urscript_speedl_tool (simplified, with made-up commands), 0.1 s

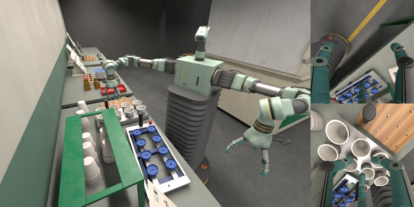R -310 512 994, 2 100 1, 86 -2 51, 50, tips 0 -33 146, 28 17 146, -29 17 147. L 410 488 420, 0 100 0, 18 0 -98, 142, tips 0 82 147, 71 -41 147, -71 -41 147. Base. Camera 708, 1 49 87, 100 -2 0

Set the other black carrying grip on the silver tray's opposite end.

right: speedl(in_tool([0.218, -0.091, 0.024, 0.05, 0.00, 0.00]), a=5)
right: rq_move(165)
right: set_thumb([0.000, 0.000, 0.000])
right: set_index([0.000, 0.000, 0.000])
right: set_middle([0.000, 0.000, 0.000])
left: speedl(in_tool([0.000, 0.000, 0.000, 0.00, 0.00, 0.00]), a=5)
left: rq_move(0)
left: set_thumb([0.000, 0.000, 0.000])
left: set_index([0.000, 0.000, 0.000])
left: set_middle([0.000, 0.000, 0.000])
set_base([0.000, 0.000, 0.00])
